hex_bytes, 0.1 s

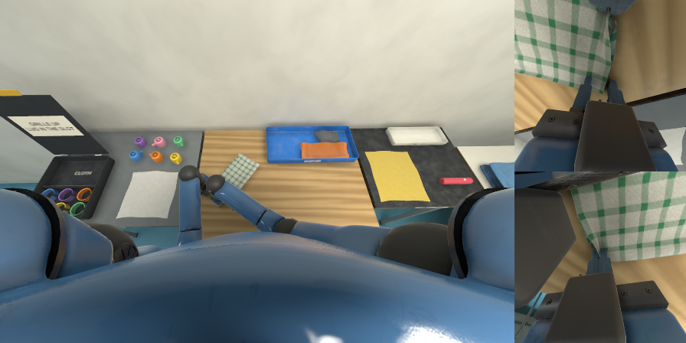R -158 831 255, 0 100 0, 57 0 82, 3. L -257 833 314, 5 100 7, -57 9 -81, 32. Base. Head 0 63. Camera 1627, 0 89 45, 100 0 0

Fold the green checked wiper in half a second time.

800800800800800800FFF7FA803809800800800A97800800800800800
